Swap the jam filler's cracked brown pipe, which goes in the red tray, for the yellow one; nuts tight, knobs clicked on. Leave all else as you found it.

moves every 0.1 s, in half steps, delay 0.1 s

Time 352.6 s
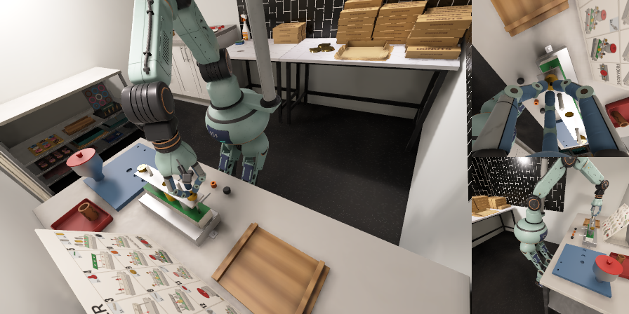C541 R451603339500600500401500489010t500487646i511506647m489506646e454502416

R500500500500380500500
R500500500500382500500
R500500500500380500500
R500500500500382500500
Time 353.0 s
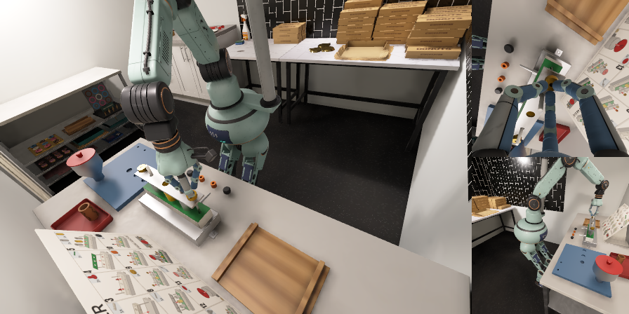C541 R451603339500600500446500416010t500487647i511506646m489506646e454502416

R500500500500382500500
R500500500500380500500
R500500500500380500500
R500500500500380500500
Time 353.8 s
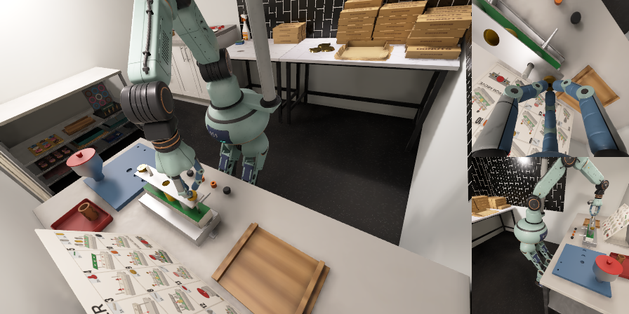C541 R451603339500600500594500466010t500487646i511506646m489506646e454502416

R500502500500378500500
R500500500500382500500
R500502500500390500500
R500512500500428500500
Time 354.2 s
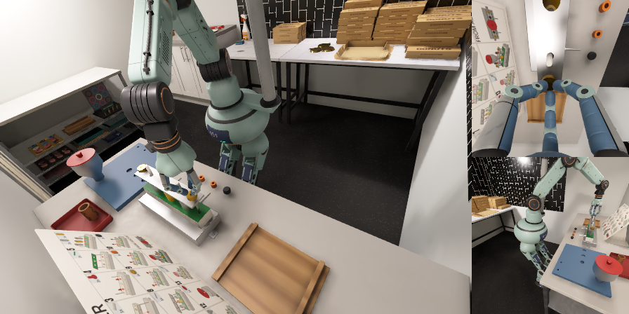C541 R451603339500600500585500552010t500487646i511506646m489506646e454503416

R500522500500484500500
R500518500500546500500
R500514500500596500500
R500514500501618498500
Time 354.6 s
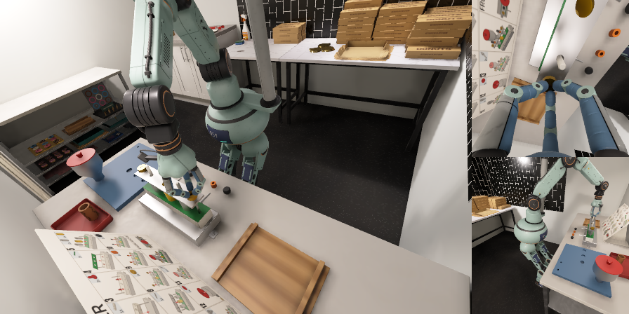C541 R451605339500600499575501566009t500487646i511507646m489506646e454503416

R500514500501622498500i500500501m499500501
R499514502503624499500
R499514502503622499500t500499501
R499514502502624501500
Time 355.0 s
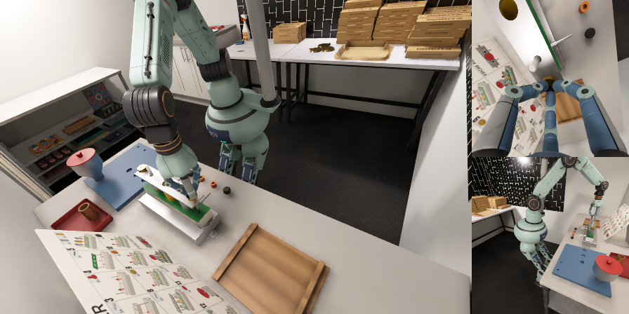C541 R451605338500600499599500485009t500488646i511506646m489507646e454503415

R499514502502622501500
R499514502501622498500
R498514503501620498500
R498514503503624499500t500498501i501500501m499499501
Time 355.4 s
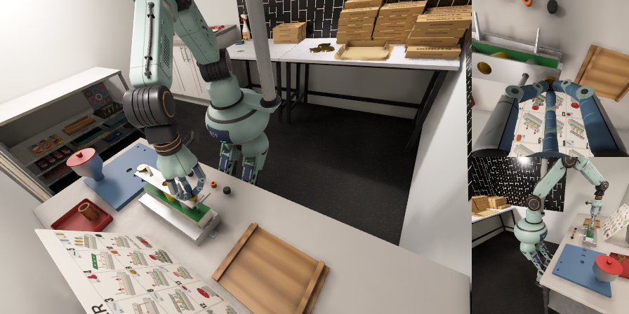C541 R451605338500600499550499413009t500488646i511506646m489507646e454503415

R500514504503624499500
R500514504502624501500
R500514504502622501500t500497502m498499501
R500514504503622499500m498498501
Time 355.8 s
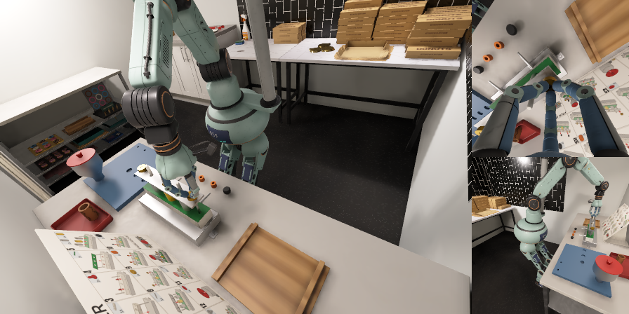C541 R451605338500600499463499407009t500488646i511506646m490507646e454503415

R500514504501622498500t500496502
R500514504501624498500i501500501m497498501
R502514504503622499500
R502514504503624499500m496498501
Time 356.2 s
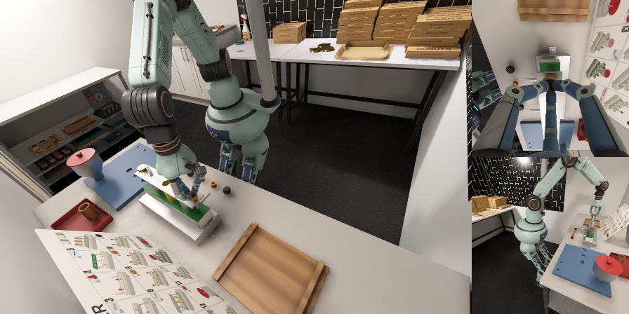C541 R450605338500600499404500472009t500488646i511506647m490507646e454503416

R502514504502624501500
R502514504502624501500t500495501m496497501
R502512504503614499500t500495502
R503502502501572498500
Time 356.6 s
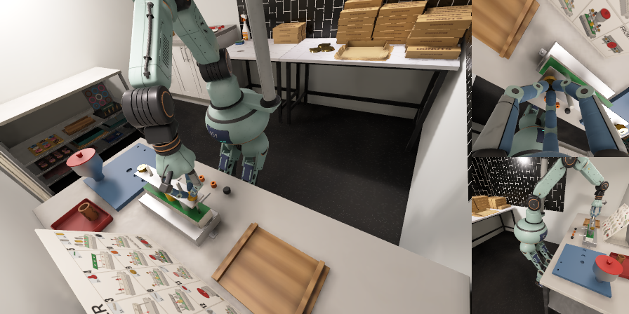C541 R450605338500600499418500558009t500488646i511506646m490507646e454503415

R503490502500526500500m496499502
R502488501i500502501m498501501
Rt500502499i499501500m501502500
Rt500503498i499500499m503502499
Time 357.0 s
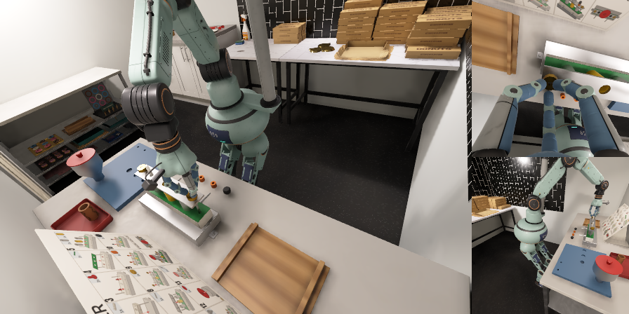C541 R451604339500600500441500580014t500483648i512506647m486504648e454502416

hold
R501500498500492500500t500502499
R501500498500450500500
R502500501500406500500
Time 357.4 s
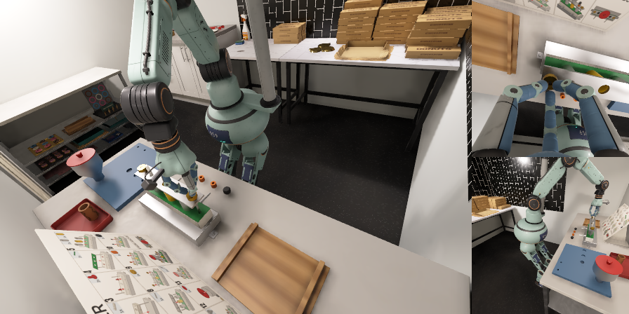C541 R451603339500600500439500579010t500486646i511507647m489506647e454502416

R502502501503386499500
R500500500500380500500
R500500500500380500500
R500500500500382500500
